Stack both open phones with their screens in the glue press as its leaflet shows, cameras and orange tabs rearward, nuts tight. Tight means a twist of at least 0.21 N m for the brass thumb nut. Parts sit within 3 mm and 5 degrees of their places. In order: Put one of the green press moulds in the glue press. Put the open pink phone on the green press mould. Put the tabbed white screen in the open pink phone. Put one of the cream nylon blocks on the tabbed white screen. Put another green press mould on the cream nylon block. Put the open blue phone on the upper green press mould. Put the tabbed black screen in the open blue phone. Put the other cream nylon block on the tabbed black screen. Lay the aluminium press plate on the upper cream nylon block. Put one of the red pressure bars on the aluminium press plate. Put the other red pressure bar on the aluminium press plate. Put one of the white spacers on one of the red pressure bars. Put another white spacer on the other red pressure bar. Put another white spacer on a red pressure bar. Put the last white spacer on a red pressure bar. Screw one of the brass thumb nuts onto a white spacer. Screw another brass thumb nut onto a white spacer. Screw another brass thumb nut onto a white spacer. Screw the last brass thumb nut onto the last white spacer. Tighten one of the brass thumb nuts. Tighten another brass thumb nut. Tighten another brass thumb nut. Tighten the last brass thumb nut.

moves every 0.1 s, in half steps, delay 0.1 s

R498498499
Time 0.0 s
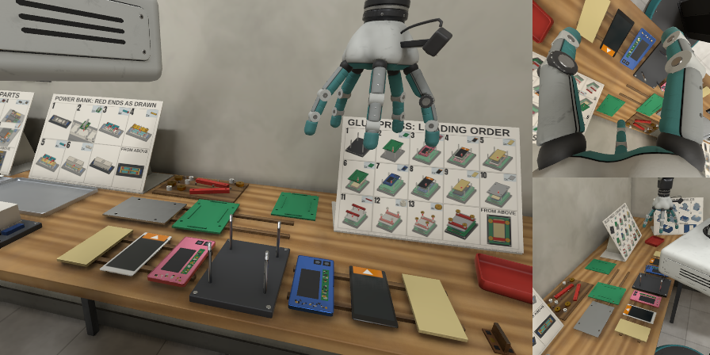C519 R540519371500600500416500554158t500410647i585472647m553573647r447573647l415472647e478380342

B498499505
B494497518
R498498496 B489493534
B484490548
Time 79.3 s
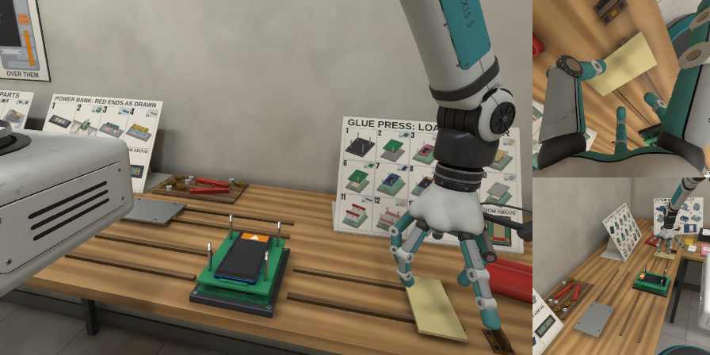C519 R570574357499600500402499522079t500452647i613464629m528539647r472538646l387463629e502438331

R499522498
hold
R497498499
hold
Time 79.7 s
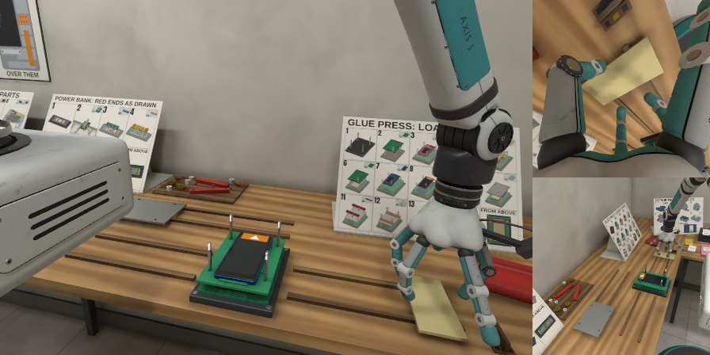C519 R571579357500600500402500522079t500452647i613464629m528539647r472538646l387463629e505442332

R497500499
R497510499
R496520498
R497522499
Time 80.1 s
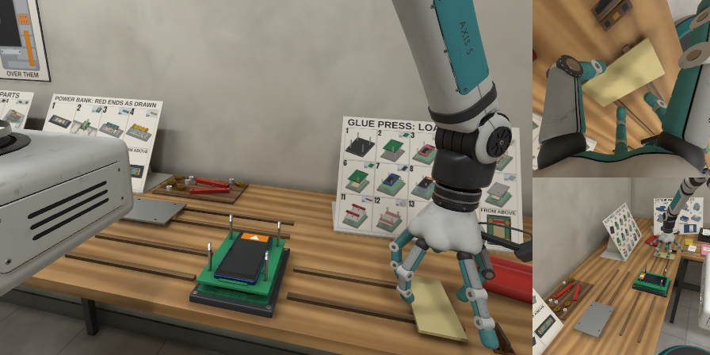C519 R571581357500600500402500522079t500452647i613464629m528539647r472538646l387463629e506443332

R499518498
R497510499
hold
hold
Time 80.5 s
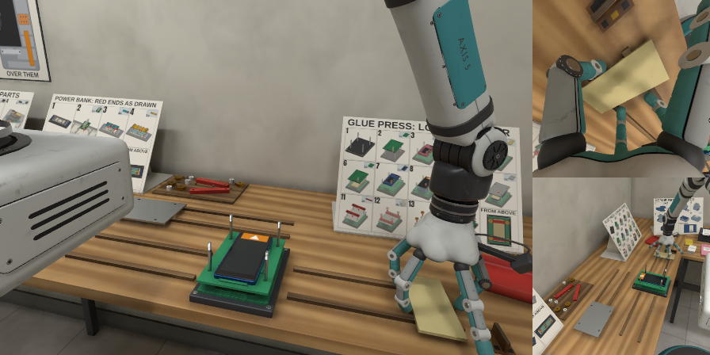C519 R571585357500600500402500522079t500452647i613464629m528539647r472538646l387463629e507446333

Rt500503500m499498500r501499500
R499498498t500506500m497496500r503496500
Rt500509500m495493500r505493500
Rt500510500m494491500r506492500
Rt500505500m497497500
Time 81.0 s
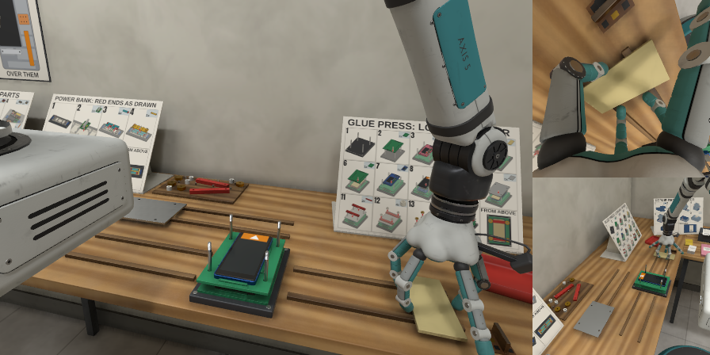C519 R571584357500600500402500522071t500458647i613464629m526536647r474535646l387463629e507446333

Rt500504498i499500501m499498499r501498499l501500501
Rt500506497i496501504m498497498r501498499l505502504
R497498499i494502505l506502505
R497496499t500507498m497495499r503495499l506502505
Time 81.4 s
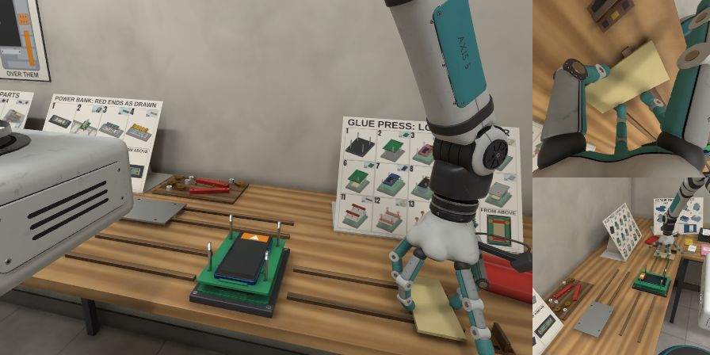C519 R571584357500600500402500522065t500461646i612464630m524534647r476533646l388464630e507446333

R499494498t500506499i496501503m497494499r503495499l505502504
R499490498t500506499i494502505m497495499r503495499l506502504
R497482499t500507498i494502505m497494498r503495498l506502504
R497478499t500508497i494502504m496494498r503494498l506502504
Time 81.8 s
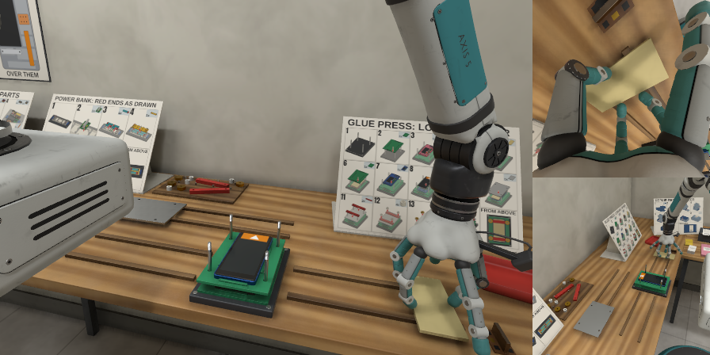C519 R571583357500600500402500522059t500464646i606466635m522531646r478532646l396466636e507445333

R497484499t500509497i495501503l505502504
Ri496501503r503494498l506502504
Ri494502504l507502504
Ri496502503l507502504
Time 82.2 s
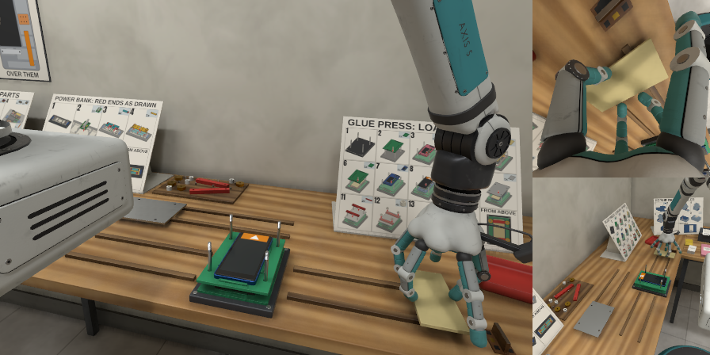C519 R571580357500600500402500522058t500464646i599467640m521532646r479532646l402468641e506443332

Rt500505499i499500500m498495499r503495499l506502503
Rt500503500i500500499m498496500r502496500
Rt500496503i517494486m502502502r498502502l479493485
Rt500497503m500500502r499500502
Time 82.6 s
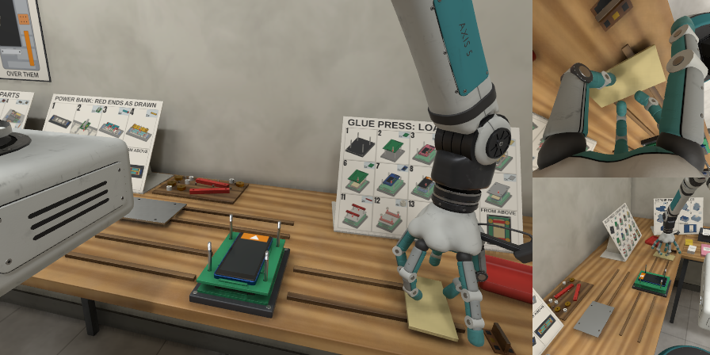C519 R571580357500600500402500522041t500474643i595469642m518524644r483524644l410471644e506443332

Rm499499502r500499502
hold
Rt500502500i502500499m499499500r501499500l498499499
R496488498t500500501l499500499
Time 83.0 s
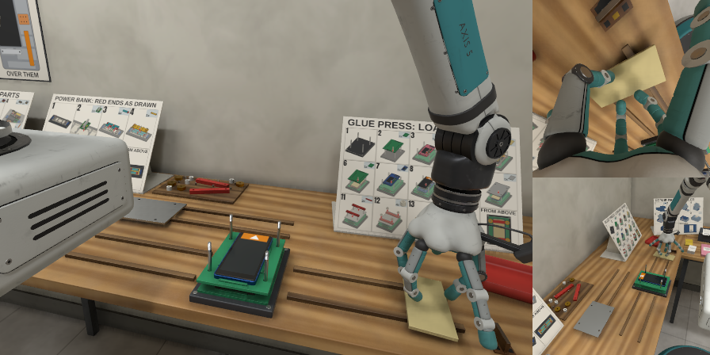C519 R571581357500600500402500522043t500471646i612463630m517524647r482524646l388464630e506443332

R495468498r501499500
R495466498t500499500
hold
hold
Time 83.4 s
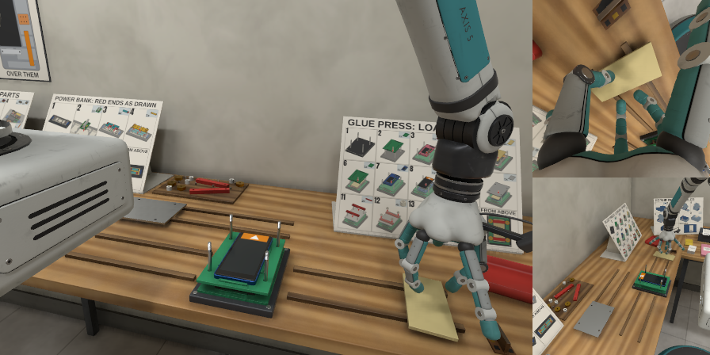C519 R570576357500600500402500522042t500471647i613464629m517524646r483523646l387464629e504440332

hold
R497496499500504500500
R496496500500510500500i500500499
R494498501500514500500
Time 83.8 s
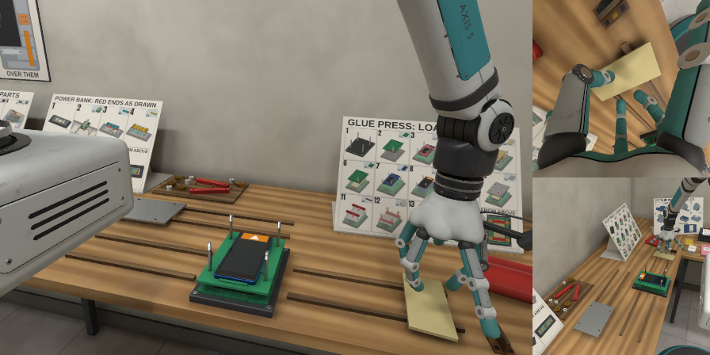C519 R570576357500600500403500523042t500471646i612464630m517524646r483523646l387464629e504440332

R496500500500514500500
R496504500
R495510498502504499500
R495510498
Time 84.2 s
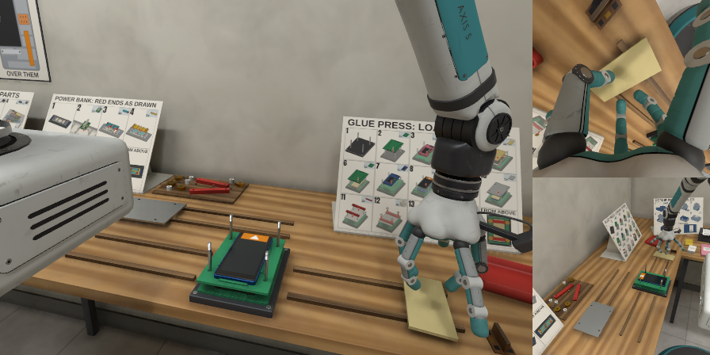C519 R570576357499600500405500532042t500471646i612464629m517524646r483523646l387464629e504440332

R497508499t500498500m501502500r499502500
R497508499t500494500m503504500r497505500
R499506498t500491500m505507500r495508500
Rt500490500m506509500r493509500
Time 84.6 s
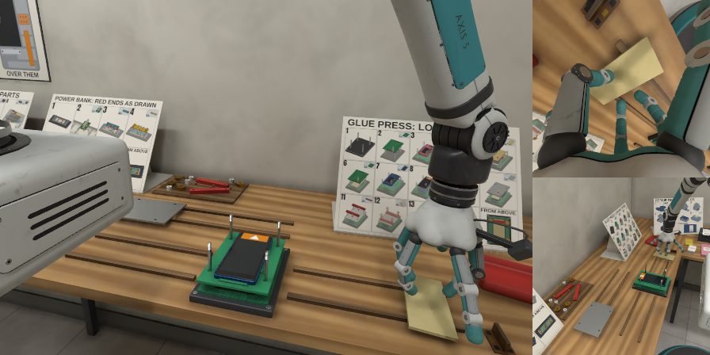C519 R569579357500600501406500533046t500468647i612464629m518525646r482525646l387464629e505441332

Rt500489500m507509500r493510500
R497498499t500490500m507509500r493509500
hold
hold
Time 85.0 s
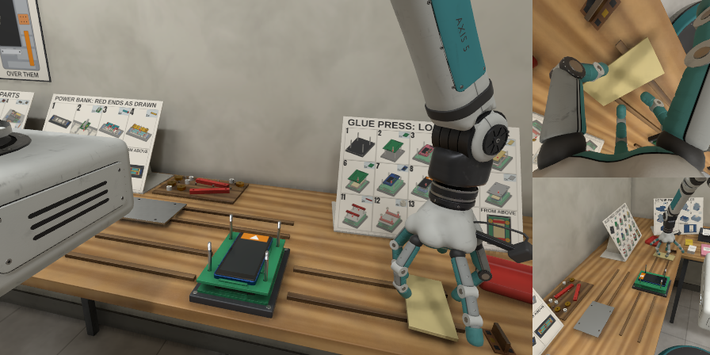C519 R569579357500600501406500533072t500455647i612464629m526535646r474536647l387464629e505442332

R496508498
R496518498
R497520499499502498500
R497516499
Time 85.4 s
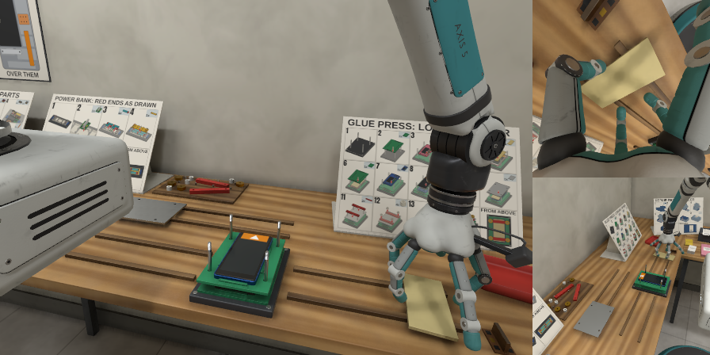C519 R569582357500600500405500533080t500452647i612464629m528539646r472539647l387464629e506443333

R497508499500500500500
hold
hold
Rt500502500m499499500r501499500
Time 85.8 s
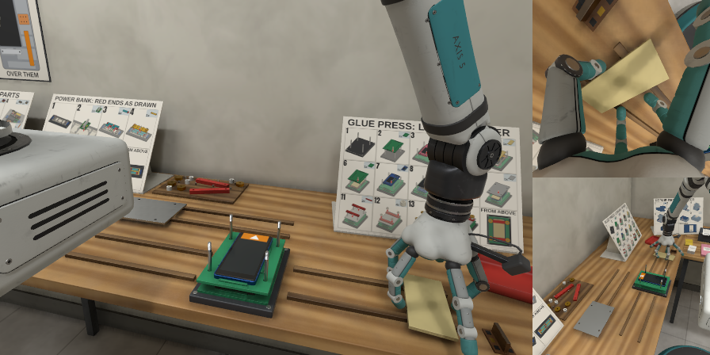C519 R569584357500600500406500533080t500452647i612464629m528539646r472539647l387464629e506445333

Rt500505500m497496500r503496500
Rt500508500m495493500r505493500
Rt500510500m494491500r506491500
Rt500511500m493491500r507491500
Rt500502499m500500499r501499499
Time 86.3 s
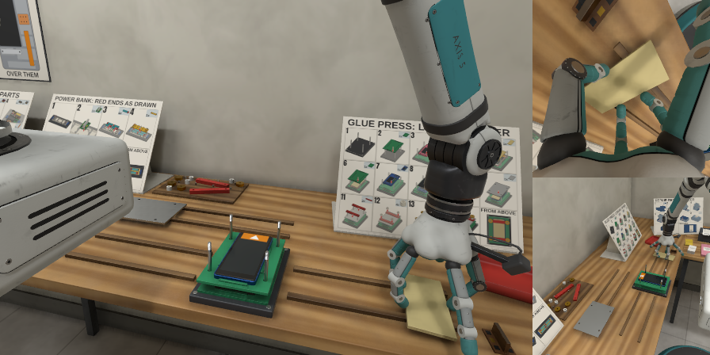C519 R569584357500600500406500533065t500460647i612464629m524533647r476533647l387464629e506445333

Rt500506498i499500501m497495498r503495498l502500502
Rt500505498i497501503m497495498r503495498l504501504
Rt500506498i496501504r504494498l506502505
Rt500507498i495501504m496494498l506502505
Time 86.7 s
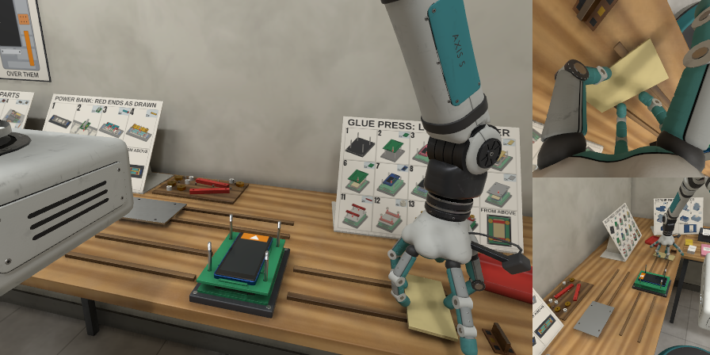C519 R569584357500600500406500533059t500464646i611464630m522531646r478531646l389464631e506444333

R497498499t500508498i494502505m496493498r504493498l506502505
R497494499i494502505l506502505
R499490498t500508497i494502504l506502504
R499482498t500509497i494502504l506502504
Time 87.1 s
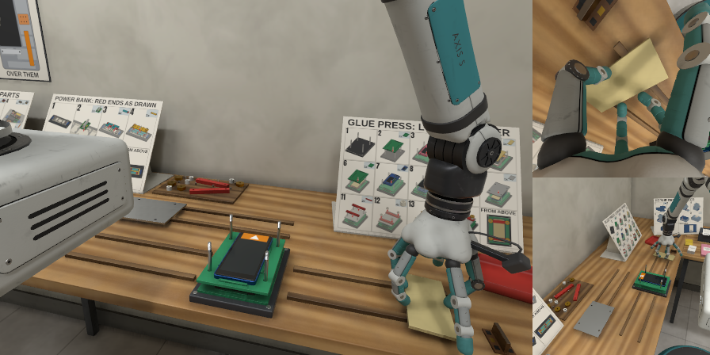C519 R569583357500600500406500533058t500463646i604466636m521531646r480531646l397466637e506444333

R497476499i494502504l506502504
R497482499i495502503l507502504
Ri495502503l507502504
Ri495502503l506502503
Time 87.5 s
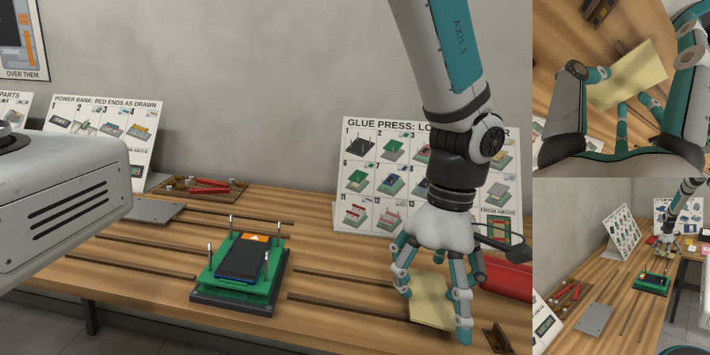C519 R569580357500600500406500533058t500463646i598468640m520531646r480531646l404469642e505442333

Rl505502503
R497494499i496501502
R495474498i496501502
R491452500
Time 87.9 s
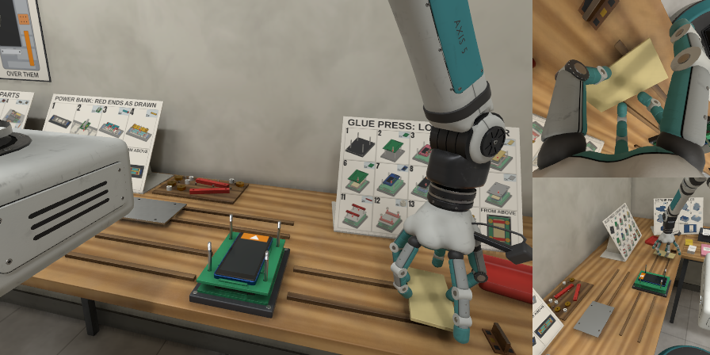C519 R569579357500600500406500533058t500463646i593470643m520531646r480531646l410471645e505442333

R475432505i497501502
R455422510
R432428513
R416444518498498501500
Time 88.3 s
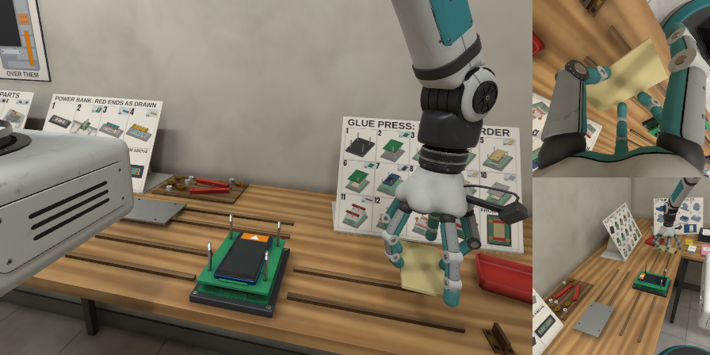C519 R562565359501600500406500533058t500463646i590471645m520531646r480531646l411471645e497431331

R405460519498496501500
R400474522501494502500
R397484521501494502500
R397492521500496500500
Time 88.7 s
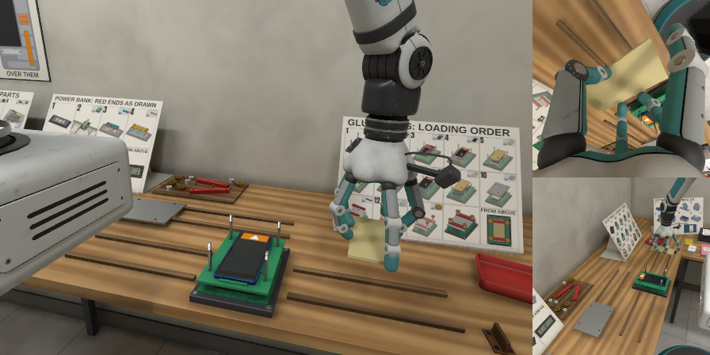C519 R541557364500600500405500530058t500463646i589471645m520531646r480531646l411471645e483419331

R395496522498494501500
R395498522499494503500
R397498521501494502500
R396498520501494502500
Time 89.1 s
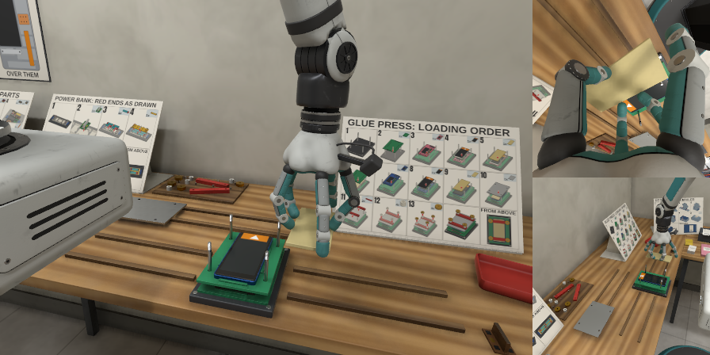C519 R518557369500600499404501526058t500463646i589471645m520531646r480531646l411471645e471413332

R396498520501494502500
R402504521501494502500
R427528516
R457550509501498502500
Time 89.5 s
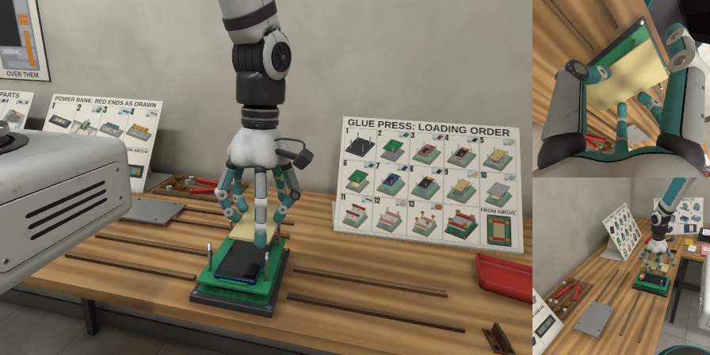C519 R496558374501600499402501522058t500463646i589471645m520531646r480531646l411471645e460409333

R483554503
R496542500
R499522498
hold
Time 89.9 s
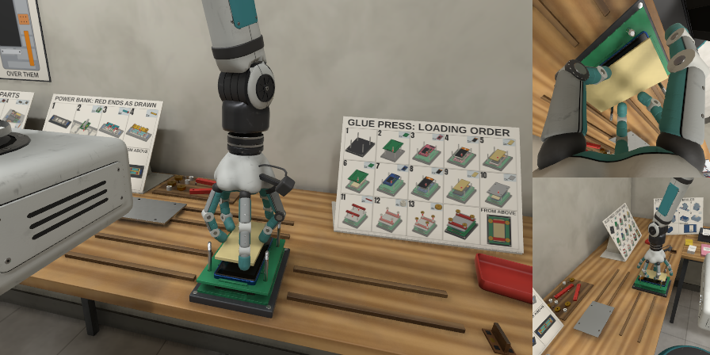C519 R492568375500600499402500521058t500463646i589471645m520531646r480531646l411471645e464413341

hold
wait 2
R502498499
hold
R501498497
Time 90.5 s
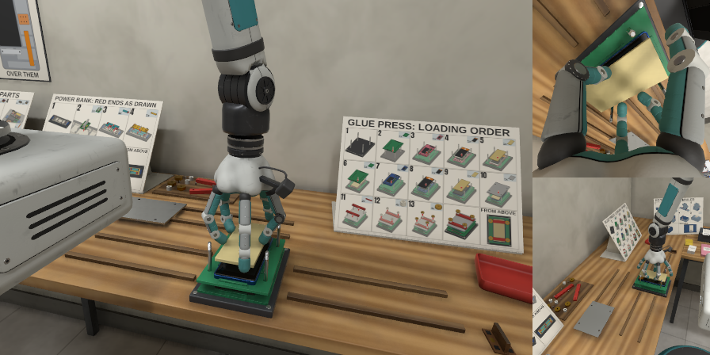C519 R492569375500600500402500521058t500463646i589471645m520531646r480531646l411471645e465414341

hold
hold
R501508497
R501518497
R499518498
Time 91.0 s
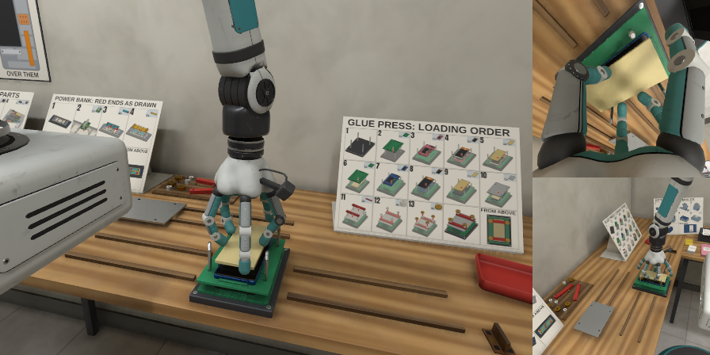C519 R492570374500600500402500521058t500463646i589471645m520531646r480531646l411471645e465414342

R499514498
R502510499
R501508497l500500499
R499504498t500505498i506498497m499496499r501496499l494498496
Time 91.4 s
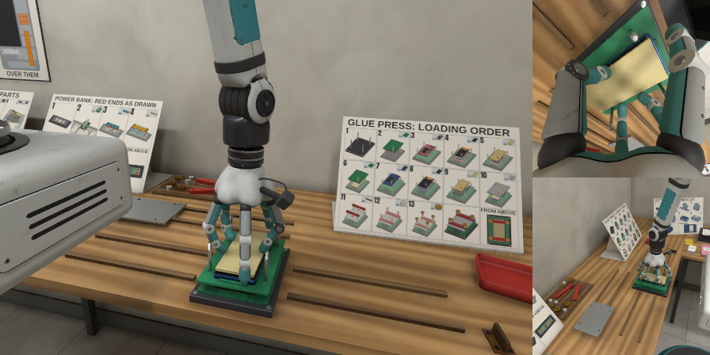C519 R492573375500600500402500521058t500463646i589471645m520531646r480531646l411471645e467417344

Rt500499499i516495491m502500500r498500500l484495490
Rt500494500i517494489m505504500r495504500l483494489
Ri517494487m505504501l486495491
Rt500495501l491497493
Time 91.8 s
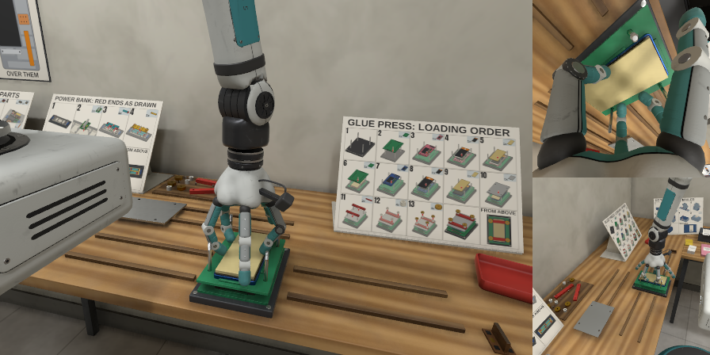C519 R492574375500600500402500521063t500460646i604466636m523532646r477532646l396466636e468417345

Rl493498494
hold
Rl498499498
hold
Rl497499498
R499496498t500499500m501502500r499501501l496499496
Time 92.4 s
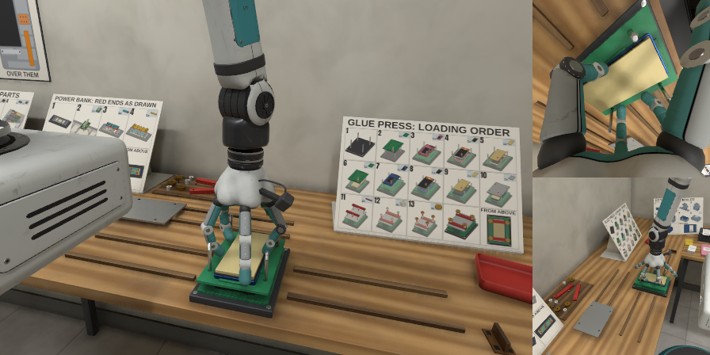C519 R492574375500600500402500521070t500457647i612463629m525534647r475535646l391464633e468417345

R498480501t500495500m503504500r497504501
R492462507500502500500t500492500m505507500r495507500
R473452522500522500500t500490500m506509500r494509500
R452452541500544500500t500489500m507509500r493509500
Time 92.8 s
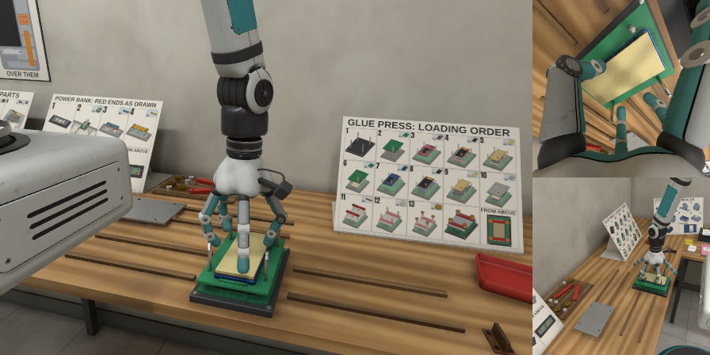C519 R491568376500600500403500525081t500451647i612463629m528539647r472539647l387463629e465414342

R436464557500556500500t500489500m507510500r493510500
R426476567500560500500t500489500m507510500r493510500
R421486572500562500500t500489500m507510500r493510500
R421492572501564502500t500489500m507509500r493509500
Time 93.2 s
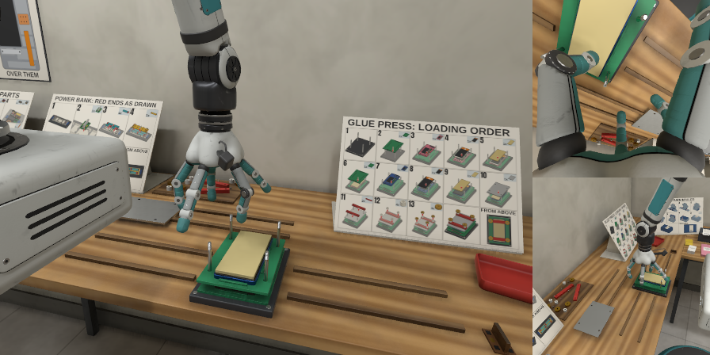C519 R476561390501600500422501563109t500437647i612463629m537551647r463551647l387463629e454411342

R421496572501564502500t500489500m507509500r493509500
R421498572501564502500t500490499m506508499r494508499
R421500572501564502500
R421500572501562502500t500497500
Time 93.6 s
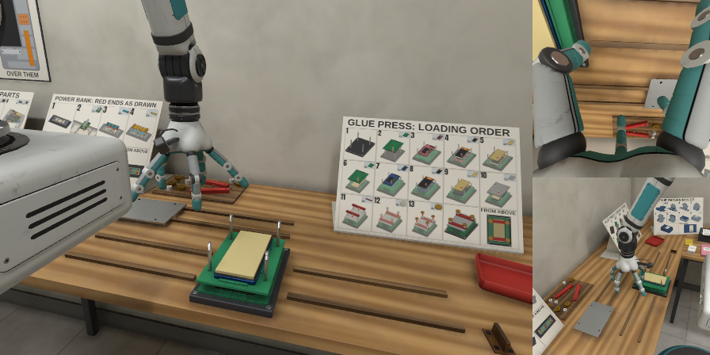C519 R458560406501600499462501592136t500424646i612463629m545561647r456561647l387463629e446413349

R421502572503562501500r499501500
R423504571503560501500
R427510566501550502500
R433516564501538502500
